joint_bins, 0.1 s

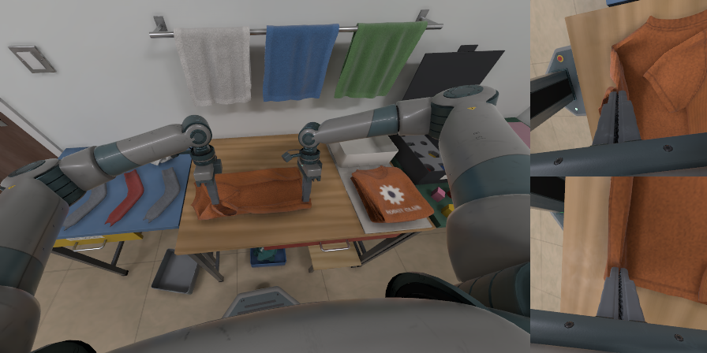R joints 86 41 -115 102 100 -73 -30, 486 -236 47, -35 1 -94, 94 -4 -35, 2. L joints 69 29 -80 107 86 -99 -16, 493 103 114, -24 1 -97, 97 -5 -24, 2. Torso joints 747. Base. Camera 130 -13 685, 60 -10 -79, -17 -99 0

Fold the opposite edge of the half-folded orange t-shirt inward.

127 124 129 119 134 122 123 0 129 124 128 114 131 126 119 0 128 128 128 128
